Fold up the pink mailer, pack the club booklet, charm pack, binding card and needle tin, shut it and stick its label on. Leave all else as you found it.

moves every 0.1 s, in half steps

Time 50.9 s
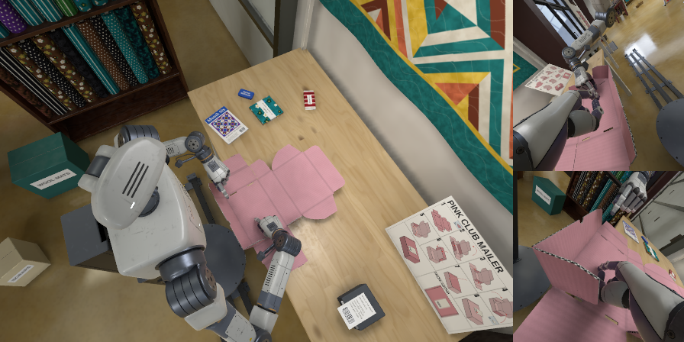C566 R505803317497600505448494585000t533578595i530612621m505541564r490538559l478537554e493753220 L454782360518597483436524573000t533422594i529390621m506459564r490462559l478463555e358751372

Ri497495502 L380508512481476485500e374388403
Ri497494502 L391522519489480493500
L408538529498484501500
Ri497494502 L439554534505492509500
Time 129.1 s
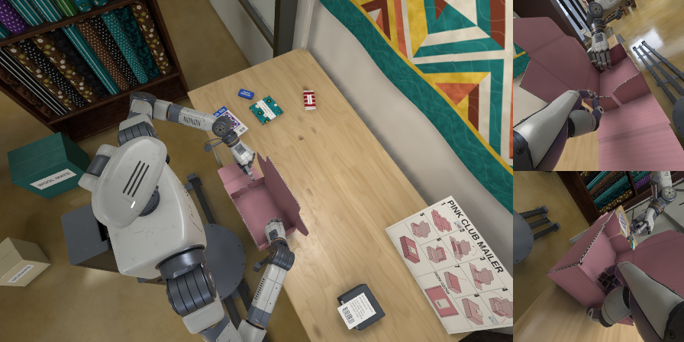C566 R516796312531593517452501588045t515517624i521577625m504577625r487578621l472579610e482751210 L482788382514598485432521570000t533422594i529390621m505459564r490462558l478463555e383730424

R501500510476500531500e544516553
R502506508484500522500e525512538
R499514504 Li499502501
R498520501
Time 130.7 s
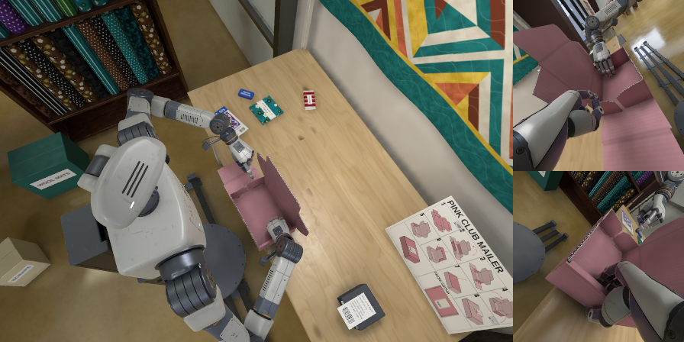C566 R515799313516598507451502587046t515515624i521576625m504577625r487578621l472579610e487754217 L481782382515598485431521570000t533422594i528393622m505459564r490462558l478463555e381727426

Ri501501501 L436506509485480479500
Rt500506500 L434514510483478478500
L440514510485480479500i500499500
R500522500t501507500 L442516510485480479500
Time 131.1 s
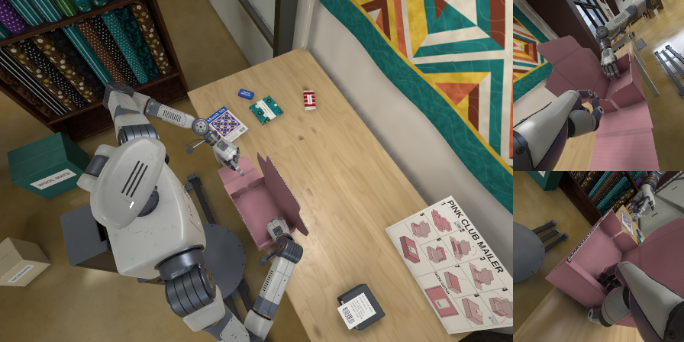C566 R515799313516598507451502587046t515516625i521576626m504577625r487578621l472579610e487754217 L468783383533592478427539556000t533422594i529390621m505459564r490462558l478463555e366715424

L436518509485478478500
Ri500501500 L430520511487476477500e392550354
L428524510487474477500e408548338
L430532509486476475500e432548335
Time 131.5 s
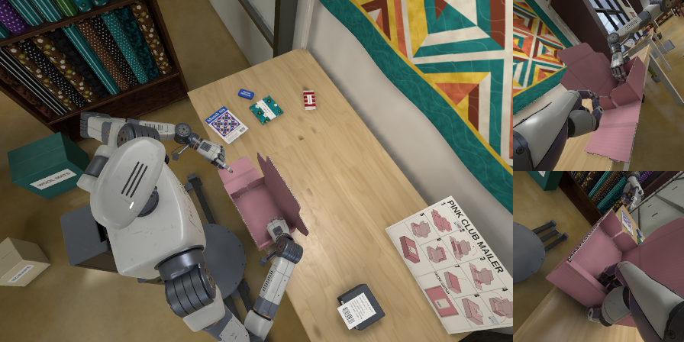C566 R515799313516598507451502587046t515516625i521577625m504577625r487578621l472579610e487754217 L455787385551583477427556539000t533422594i529390621m505459564r490462558l478463555e346724398

Rt500507499 L431540507485474473500e457546335
L434548504487474473500
L434558504489474472500
L438570503490476474500e530562367
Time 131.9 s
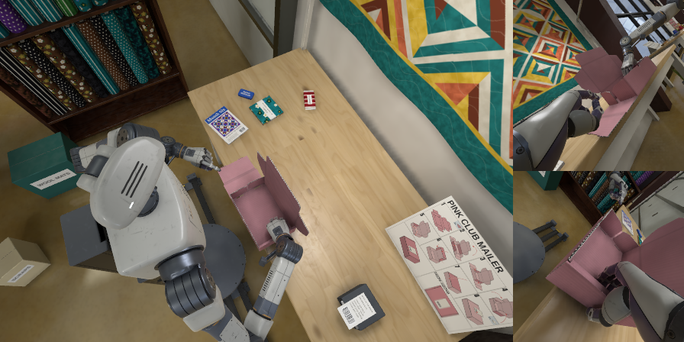C566 R515799313516598507451502587046t515516624i521577625m504577625r487578621l472579610e487753217 L442796386569570481434572521000t533422594i529390621m505459564r490462558l478463555e340732368

L442580501492476473500e548568385
L456590499493478477500e558566425
Rt501507499 L473594500495484485500
L492592500496492493500
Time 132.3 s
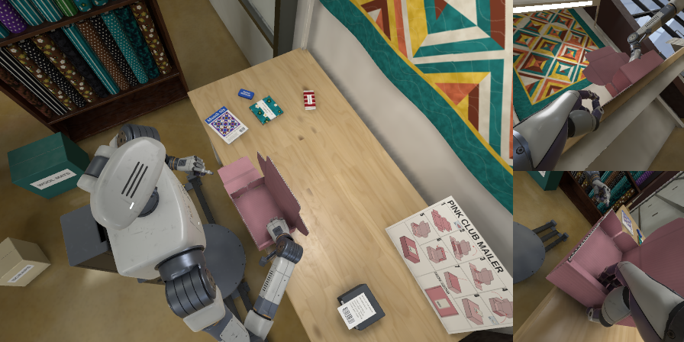C566 R515799313516598507451502587046t515516624i521577625m504577625r487578621l472579610e487754217 L434812385581558489443582509000t533422594i529390621m505459564r490462558l478463555e350745351

L506588498
L525566501
Rt501508499 L544542505
Rt501508500 L555518510e528522516
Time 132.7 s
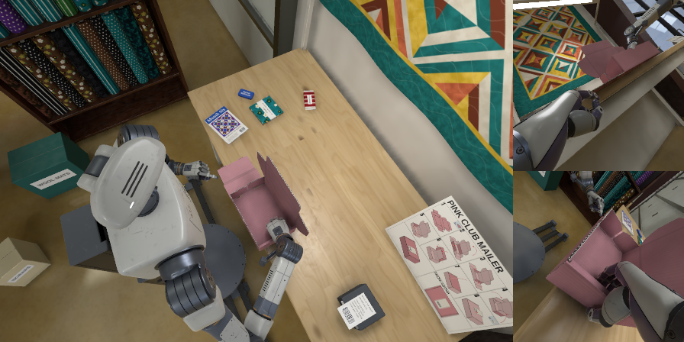C566 R515799313516598507451502587046t515516624i521577625m504577625r487578621l472579610e487754217 L438823385581557488443582508000t533422594i529390621m505459564r490462558l478463555e360753354

Ri501500501 L560506511e521516514
L545480511501506504500e496498514
L527444513502512508500e465478517
Rt501508499 L512424513503520510500e446460529
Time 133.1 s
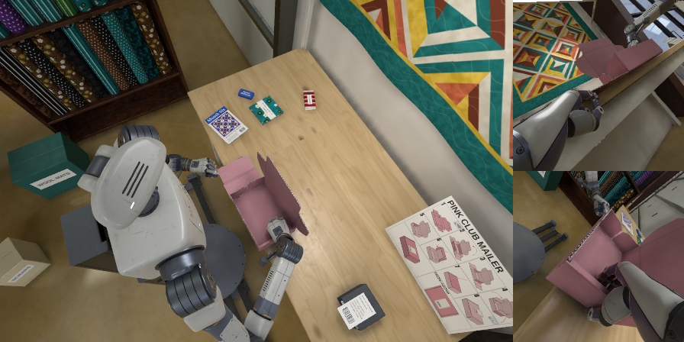C566 R515799313516598507451502587045t515516625i521577626m504577625r487578621l472579610e487754217 L446817387578560485441580512000t533422594i529390622m505459564r490462558l478463555e360753357

Ri501500500 L512422511504524511500
L522430510504530511500
L530436509504534513500
L536442508505536515500
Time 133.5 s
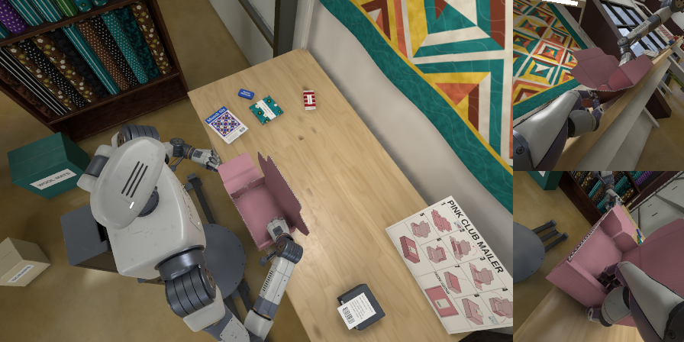C566 R516799313517598507451502587045t515517624i521577625m504577625r487578621l472579610e487754217 L450804388568567471439574527000t533422594i529391622m505459564r490462558l478463555e352746368

L538444507505534515500
L543448503507534515500e508474598
L548452500509536514500i500498499e521476600
L551458497510536513500e533480599
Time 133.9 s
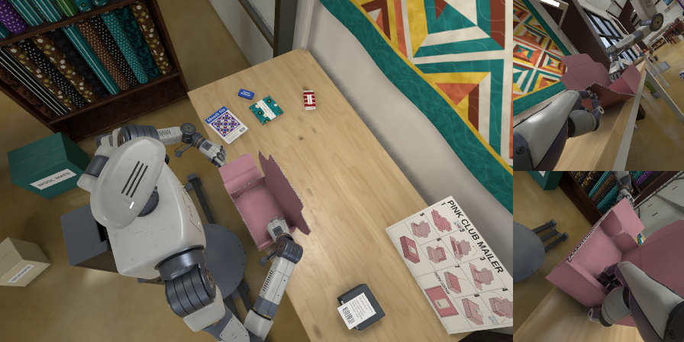C566 R516799313517598507451502587045t515517624i521577625m504577625r487578621l472579610e487754217 L457794388553575461440566546000t533422594i528392622m505459564r490462558l478463555e353741386

L556458497510534513500e544484595
Rt500508499i500499501 L559458494512534511500i501497498e554486592
L563456489516532510500
L567458486519532507500i500496498
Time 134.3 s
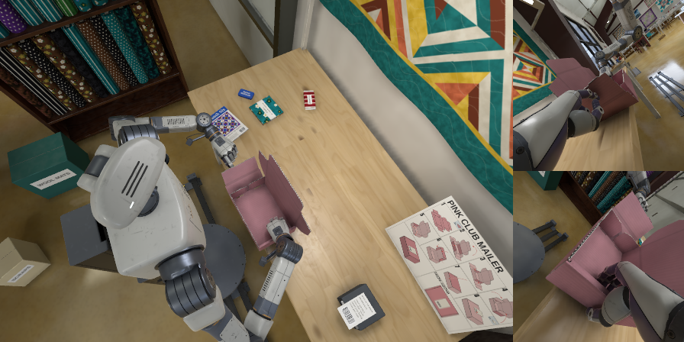C566 R515799313517598507451502587046t515516624i521577626m504577625r487578621l472579610e487754217 L467787386539582458447558562000t533422594i529391621m505459564r490462558l478463555e363738404

L572456482522530504500i500496499
L564462476524518495500
Rt501509499 L549470468525500486500
L527482471517492486500i499499500
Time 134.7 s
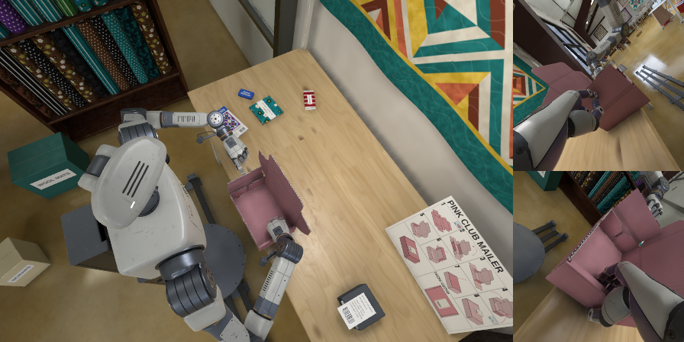C566 R515799313516598507451502587045t515516624i521577626m504577625r487578621l472579610e487754217 L479779381538587469457547577000t533422594i529389621m505459564r490462558l478463555e374738413

L512490486508494491500
Li499500500
hold
Ri501500500
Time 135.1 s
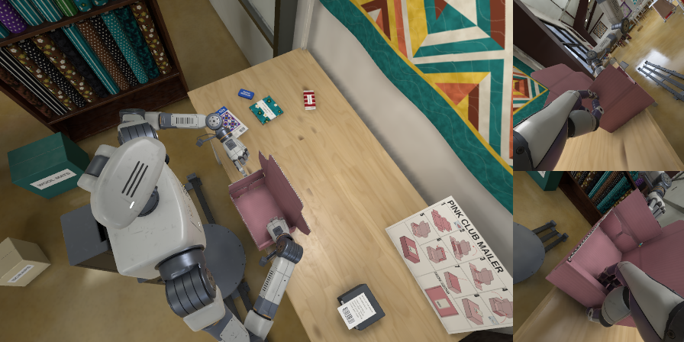C566 R515799313516598507451502587045t515516624i521577626m504577625r487578621l472579610e487754217 L480779380541587471457546577000t533422594i528390621m505459564r490462558l478463555e373738412

hold
L503502501
Rt501509499
L505504503
Li501500500
hold
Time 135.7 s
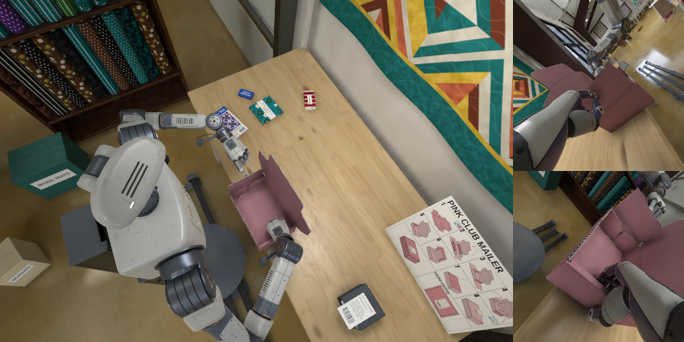C566 R516799313516598507451502587045t515517624i521577625m504577625r487578621l472579610e487754217 L480779380541587471457547577000t533422594i529390621m505459564r490462558l478463555e373739412

Rt500510499
Li500500501
Lt500501501
Ri500499500 Lt499510512i498501501m500502507r500501502
Lt496533526i496502501m500497531r500504517l502504507
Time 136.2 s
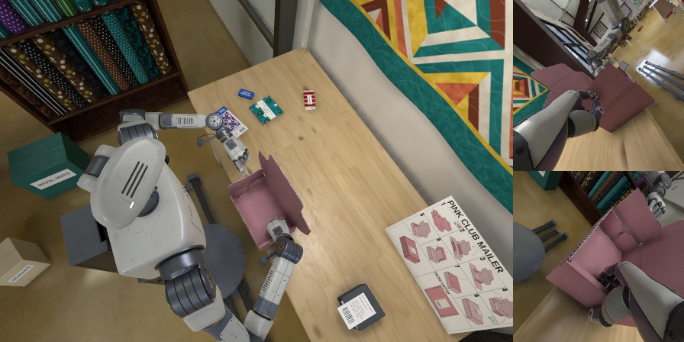C566 R516799313517598507451502587045t515517624i521577625m504577625r487578621l472579610e487754217 L480779380541587471457547577000t533422595i529390622m505459564r490462558l478463555e373739412

Lt490568530i496503502m499474553r498484551l501499532
Lt486576518i496504502m499441551r495446560l497472552
Rt501509499 Lt486558504i497502501m499445530r497429542l492433540
Lt491531496i497501501m500465508r499445513l493435516
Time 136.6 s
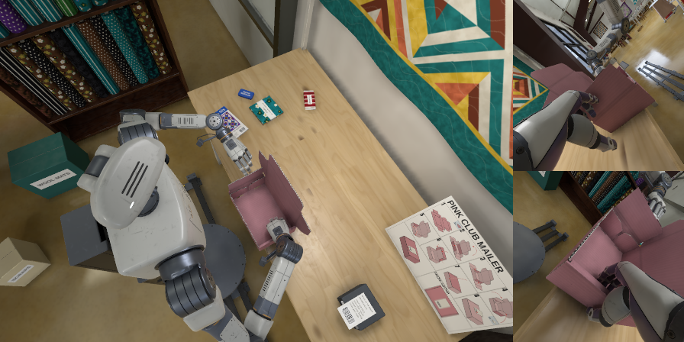C566 R515799313516598507451502587045t515517624i521577625m504577625r487578621l472579610e487754217 L480779380541587471457547577082t520500626i524395624m504412626r486419623l474437609e373739412

Li497500500m500481500l498465497
L503500501i497499499m500489499r501492499l500488495
Ri501498501 Ll500494497
L506500498501498497500t499492501i499508500m500509499r500508500l500504502
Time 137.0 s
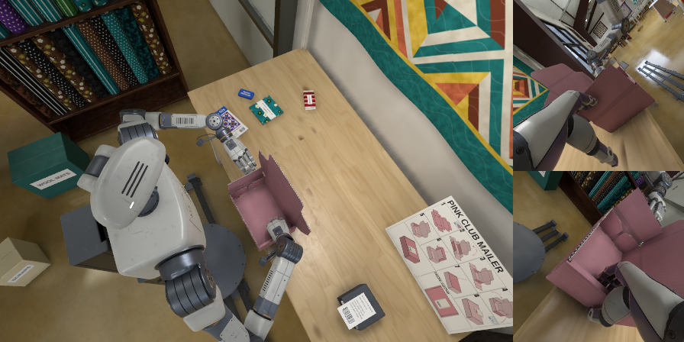C566 R515799313516598507451502587045t515517624i521577625m504577625r487578621l472579610e487754217 L480779380541587471457546577096t516512623i520397625m504394625r488393622l472398604e373738412

L512500486507492489500t499489501i501510500m500512500r500512500
L519498473513488481500t500485501i501510500m500512500l501508504
L521496466516486478500t500496500i501499500m500501500r500507499
L522496468516486476500t500487501i500505501m500504500r500507500l500505502
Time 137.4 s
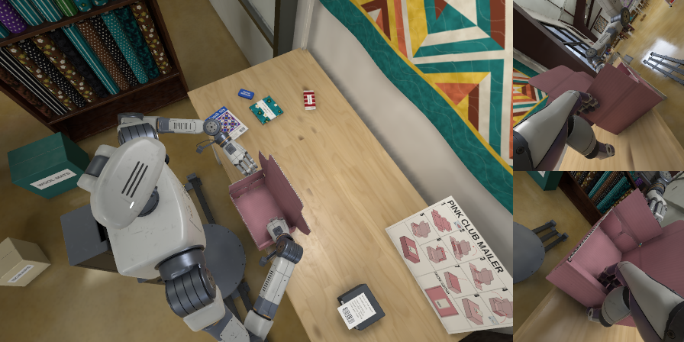C566 R515799313516598507451502587045t515517624i521577625m504577625r487578621l472579610e487754217 L483778376551584480456545578076t515498625i521408626m504407625r488406622l472406607e370740408

L522500470514488479500t501473499i500514500m500509500
L522506470514488483500t502460494i499521499m500514499r500503500l500503501
L524512469511492488500t500506499i500497499m500502500
L523516472510494491500
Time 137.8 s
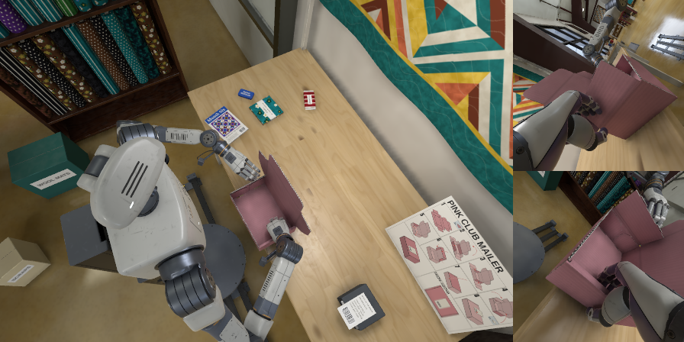C566 R515799313516598507451502587045t515517624i521577626m504577625r487578621l472579610e487754217 L487778371562578492456544578033t516470623i520426625m504417625r488411622l472410609e368744402

L521520474509496495500i501484500m500493501
L521526474508496498500i501482500m500498500
Rt501510499i500499500 L518530478506498500500i502485499
L512534486506500505500i502490499
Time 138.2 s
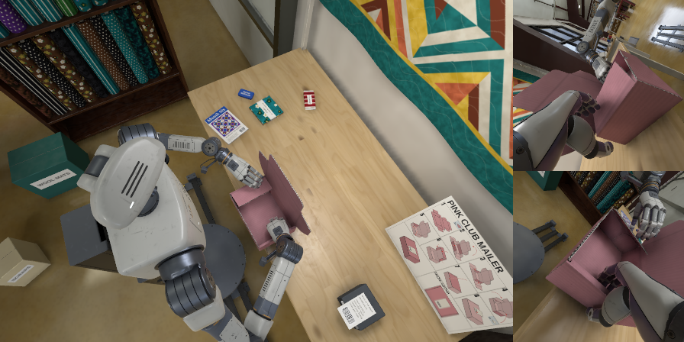C566 R515799313516598507451502587045t515517624i521577625m504577625r487578621l472579610e487754217 L491782366564576497455541579069t515494624i520409625m504412625r488411622l472410609e370748397

L508536491503502510500
L505536496500506513500i501499500
L504534499498508520500i501502501
L503530501497508524500i501504501
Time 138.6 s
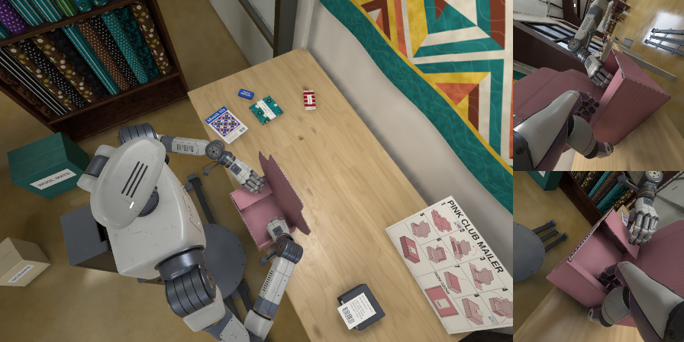C566 R515799313516598507451502587045t515517624i521577625m504577625r487578621l472579610e487754217 L491788365560580496455538581072t515495624i521404624m504412625r488411622l472410609e374750398

L503530503498508528500i501505501
L501526504500508527500i501506501
L499522504504506526500i501506500
Ri501498501 L496518501507504523500i500506500
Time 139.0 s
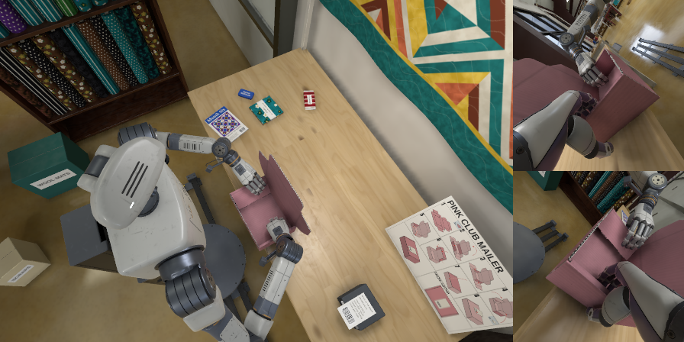C566 R515799313516598507451502587045t515517624i521577625m504577625r487578621l472579610e487754217 L491793364543590493453529583070t515495624i521408625m504411625r488411622l472410609e381752401

L496518499509504522500i500506500
L497516499508504520500
L498516501508502520500
L497516499508502520500i500504501
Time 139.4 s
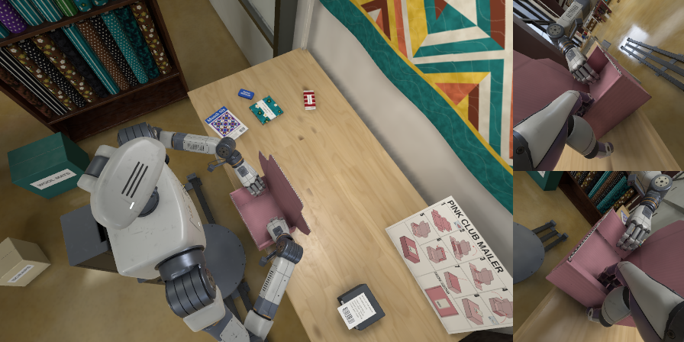C566 R515799313516598507451502587045t515517624i521577626m504577625r487578621l472579610e487754217 L489795364532595497451520585068t515495624i521411625m504411625r488411622l472410609e386753402

L496516499508502520500
L498514501508502519500
hold
Li501503500
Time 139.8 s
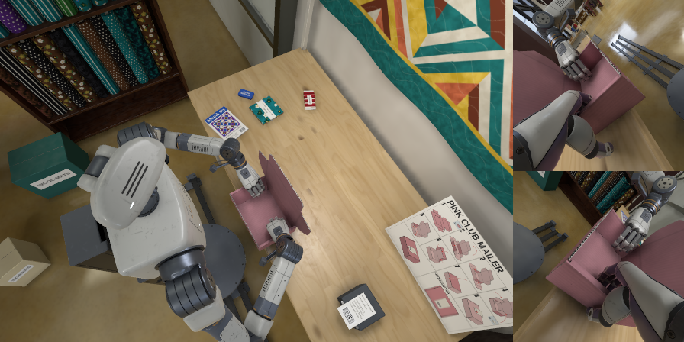C566 R515799313516598508451501587045t515517624i521577626m504577625r487578621l472579610e487754217 L488798364520598502450508586068t515495624i521412626m504412625r488411622l472410609e390754402

L501502502
Ri500498500
Rt500510499 Lt500497500i500499500m500503500r500503500l500502500
Lt502482500m500511501r499513500l497506501
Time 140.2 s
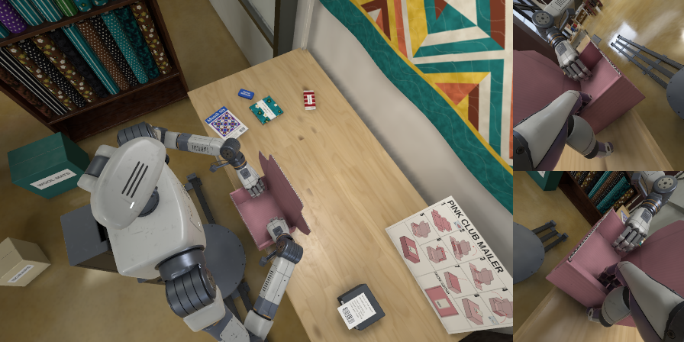C566 R515799313516598507451501587045t515517624i521577626m504577625r487578621l472579610e487754217 L488798364520598502450508586067t515494624i521412625m504412625r488412622l472410609e390754402

Lt502479502m498507503r496508502l497511502
Lt502480501i500514500m497507503r497507503l498512502
Ri501498500 Lt502480499i502507502m497508502r496507502l501511501
Lt501486499i502507502m498508502r497508502l502508500
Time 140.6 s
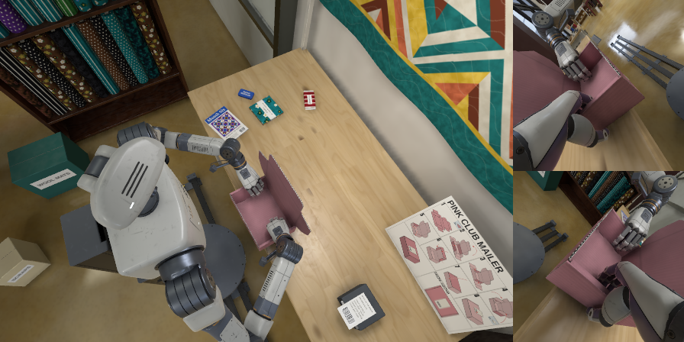C566 R515799313516598507451502587045t515517624i521577625m504577625r487578621l472579610e487754217 L488798364520598502451508587032t518467625i522419627m501420629r483422624l470425611e390754402

Rt501510499 Lt501491499i502507501m500508502r498509501l502505499
Li501507501m502509501r500508501l501504499
L501504504501500502500t500491498i499507501m503509500r501507500l501504499
Lt500486495i498507500l501504499
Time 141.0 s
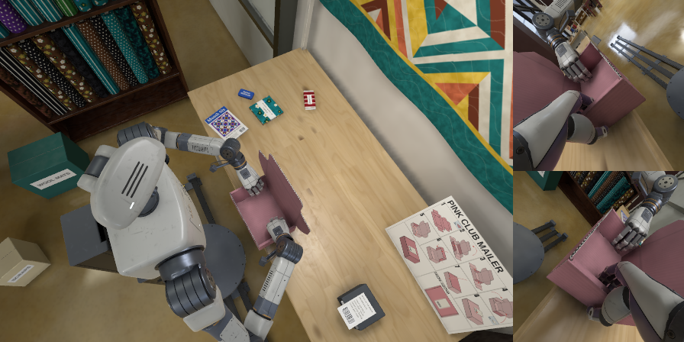C566 R515799313516598508451501587044t515518624i521578625m504577625r487578621l472579610e487754217 L488798363520598502451509587026t518465626i524423628m502424631r482426626l472430610e390754402

Ri501496500 Lt499484495i498508500m501507499l501505499
Rt501508499 Lt498483494i498510500l502506498
Lt498481493l502506498
Ri501495500 Lt497480492i499509499l502507498
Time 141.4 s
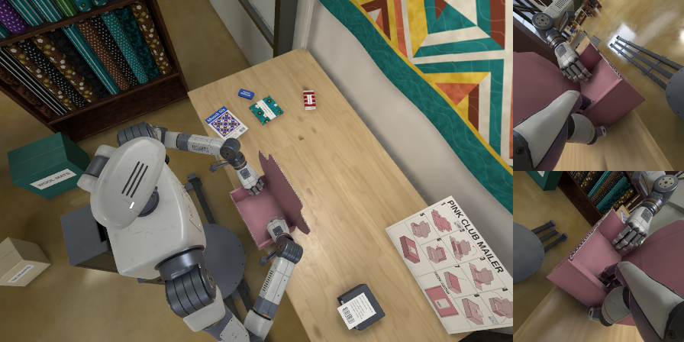C566 R515799313516598508451501587044t515518624i521578625m504577625r487578621l472579610e487754217 L488798364519598501452508587024t517464625i522425629m502425631r482427626l472433609e390754402

Rt501507499 Lt499490496i499526494m502519493r506517495l500500501
Lt501477490i498533491m502523491r506519494
Ri501494500 L502506506t503463481i497538487m503525490l500501500
Rt501505500 Lt503457478m502518493r502511496l500503500
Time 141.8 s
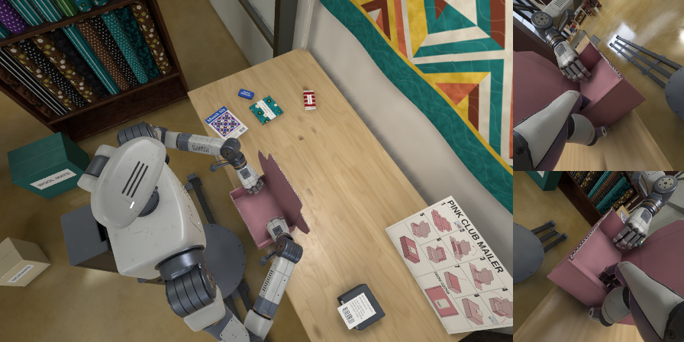C566 R515799313516598508451501587044t515518624i521578625m504577625r487578621l472579610e487754217 L487798364519598502451508587003t517461624i523444626m504442625r487442622l472433609e390754402

Li497523491
Ri501494501 Lt503464480i496517493m500509496r501505498
Rt501506500 Lt503465481i497517493l501502500
Lr501505498l501502500
Ll500502500
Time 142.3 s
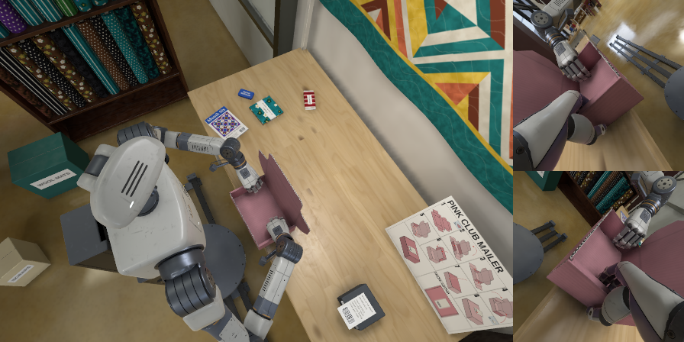C566 R515799313516598508451501587044t515517625i521577626m504577625r487578621l472579610e487754217 L487798364519598502451508587003t516461624i520443626m504442625r487441622l473437609e390754403

Rt501505499 Lt504469484i500516494m501509496
Lt502485494i500507497m500504498r500502499
Lt500501500i500499500m500499500r500499500l500499500
Lt499502500i499497500m500497500r500497500l501496500
Ri501495499 Lt500504500i499496500m500495500r500495500l501494500
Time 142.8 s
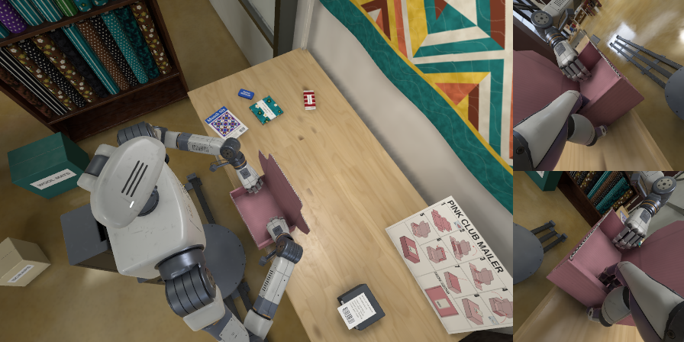C566 R515799313516598508451501587045t515517624i521577626m504577625r487578621l472579610e487754217 L487798364519598502451508587009t517464624i521440626m504440625r487439622l473435609e390754402

Lt499512500i499486500m500487500r500488500l500487500
Lt499523499i500482499m500485500r500483500l500485500
Lt499519500m500488500r500488500l500489500
Lt499510500i501493499l500496500
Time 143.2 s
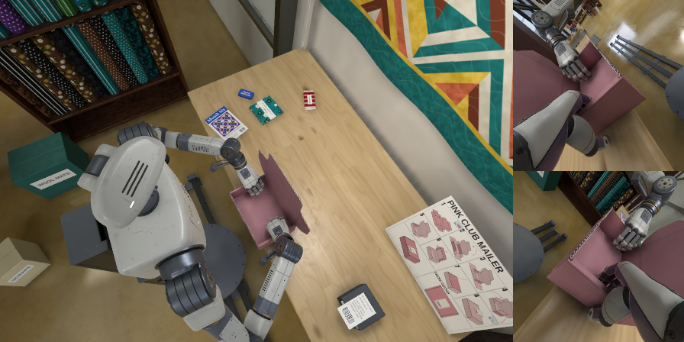C566 R515799313516598508451501587045t515517624i521577625m504577625r487578621l472579610e487754217 L488798364519598502451508587045t515484624i520423625m504425625r487423622l473420610e390754402

Rt501504500 Lt499501500i501499500
Lm500499500
Ri502494500 L501500497505500490500t500499500
L501500496512498477500
L498500492517496467500
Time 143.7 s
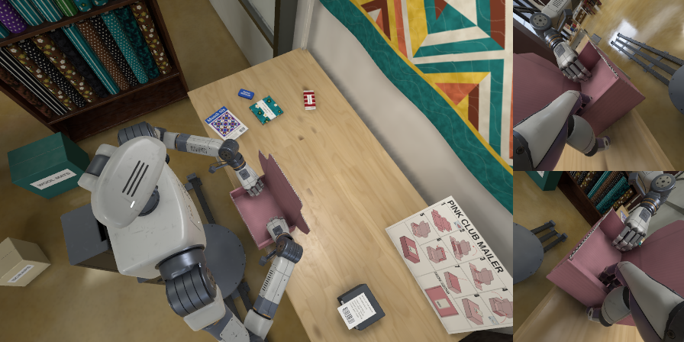C566 R515799313516598508451501587045t516517624i521577625m504577625r487578621l472579610e487754217 L488798364525597505451508587045t515484624i521423626m504423625r487423622l472421610e388754401

L498498492520496464500
L498498492522498464500
L498500492522498464500
Rt500504500i501494501 L498502492520496464500r501500500e446498456
